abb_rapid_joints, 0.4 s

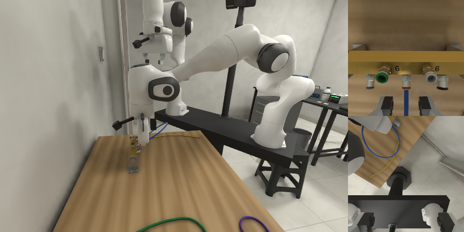R joints 21 -10 6 115 1 75 26, 512 -130 371, 0 0 -100, 0 -100 0, 80. L joints 8 49 28 79 -25 58 -177, 701 6 80, 0 0 -100, -61 -79 0, 32. Camera 1062 452 393, -73 -59 -35, -64 77 4
T_ROB_R: MoveAbsJ [20.7,-10.0,5.8,115.0,1.0,75.0,26.1], vmax, fine, tool0;
T_ROB_R: g_MoveTo 80.0;
T_ROB_L: MoveAbsJ [8.4,49.0,28.1,78.7,-24.6,58.5,-176.6], vmax, fine, tool0;
T_ROB_L: g_MoveTo 32.0;

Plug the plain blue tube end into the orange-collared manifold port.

T_ROB_L: MoveAbsJ [7.2,45.2,29.4,80.0,-23.4,61.0,-177.1], vmax, fine, tool0;
